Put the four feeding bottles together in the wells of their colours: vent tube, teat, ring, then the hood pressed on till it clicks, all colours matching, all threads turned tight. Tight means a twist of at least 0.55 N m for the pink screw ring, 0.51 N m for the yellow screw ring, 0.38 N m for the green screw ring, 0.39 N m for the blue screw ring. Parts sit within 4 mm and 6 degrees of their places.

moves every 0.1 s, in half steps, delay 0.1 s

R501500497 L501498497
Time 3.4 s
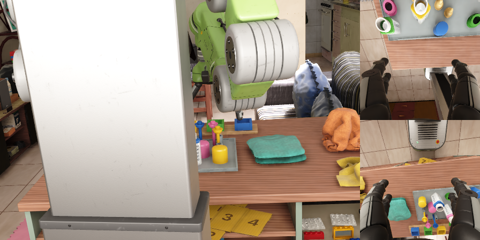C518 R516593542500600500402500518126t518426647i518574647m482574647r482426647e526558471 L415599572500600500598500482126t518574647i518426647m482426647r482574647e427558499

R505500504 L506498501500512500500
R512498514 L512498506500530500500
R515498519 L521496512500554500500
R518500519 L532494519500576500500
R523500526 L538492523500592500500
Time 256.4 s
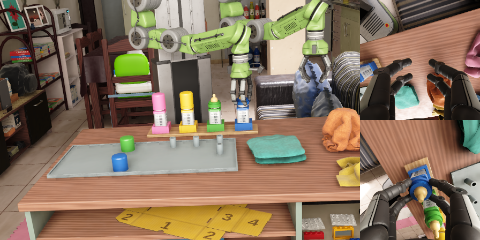C518 R552621671501600500454500411033t519476646i518526646m482525646r482477646e491564718 L622605670500600500593500464034t518525646i518475646m482476646r482524646e581562732

R496504501500576500500i501480493m501481494r501519493
R497504499500598500500i501480493m501481494r501519493
R498504501500608500500i501480493m501481494r501518494
R497504499500610500500i501480493m501481494r501518494
R497504499500612500500i501480493m501481494r501518494
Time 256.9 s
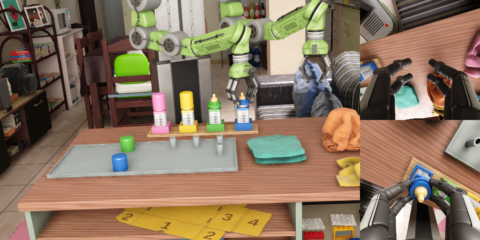C518 R553621671501600499404501471033t519476646i518526646m482525646r482477646e491567718 L622605670500600500593500464034t518525646i518475646m482476646r482524646e581563732

R497504499500612500500i501480493m501481494r501518494
R498504501500610500500i501480493m501481494r501518494
R497504499500610500500i501480494m501481494r501518494
R496504501500610500500i501480494m501481494r501518494
R496504501500612500500i501480494m501481494r501518494
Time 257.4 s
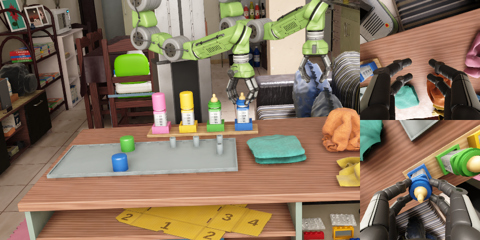C518 R553621671500600499425501567033t519476646i518526646m482525646r482477646e492572717 L622605670500600500593500464034t518525646i518475646m482476646r482524646e581563732

R497504499501612502500i501480493m501481494r501518494
R496504501501610502500i501480494m501481494r501518494
R496504501500610500500i501480494m501481494r501518494
R496504501500610500500i501480494m501481494r501518494
R496504501500610500500i501480494m501481494r501518494
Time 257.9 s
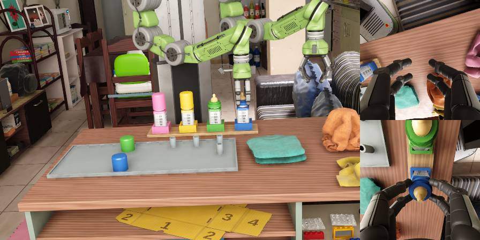C518 R552621671499600500518500598033t519476646i518526646m482525646r482477646e493577716 L622605670500600500593500464034t518525646i518475646m482476646r482524646e581563732

R496504501500612500500i501480493m501481494r501518494
R496504501500612500500i501480493m501481494r501518494
R497504502500610500500i501480494m501481494r501518494
R497504502500610500500i501480494m501481494r501518494
R497504502502612499500i501480494m502481494r502518494e502506496
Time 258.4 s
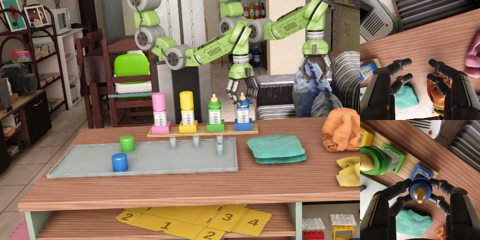C518 R552621671500600500593500536033t519476646i518526646m482525646r482477646e494581716 L622605670500600500593500464034t518525646i518475646m482476646r482524646e581563732

R497504502502610499500i502480494m502481494r502518494e501500497
R497504502500610500500i502480494m502481494r502518494
R497504502500610500500i502480494m502481494r502518494
R497504502502610499500i502480494m502481494r502518494
R497504502502608499500i502480494m502481494r502518494
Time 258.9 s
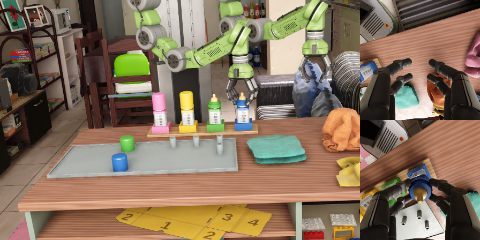C518 R552622671500600500579500439033t519476646i518526646m482525646r482477646e494584715 L622605670500600500593500464034t518525646i518475646m482476646r482524646e581562732

R497504502500600500500i502480494m502481494r502518494
R497504502500580500500i502480493m502481494r502518494
R497504502500556500500i502480493m502481494r502518494
R497504502500530500500i502480494m502481494r502518494
Ri502480494m502481494r502518494e495478503
